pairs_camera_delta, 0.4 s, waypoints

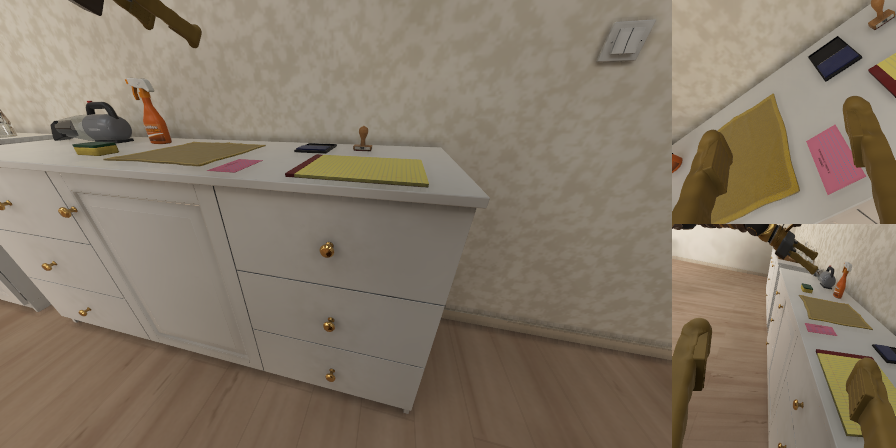R 237 -193 112, -94 -9 33, 34 -41 85, 100. L -270 -319 358, 25 -13 96, 88 44 -17, 84. Camera 143, 0 -88 -48

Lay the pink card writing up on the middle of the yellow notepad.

R: position x=+0 y=+0 z=+0 rotation rx=+0.0 ry=+0.0 rz=-0.1 | L: position x=+9 y=+53 z=+128 rotation rx=-22.5 ry=-4.4 rz=-6.2 grip=-35
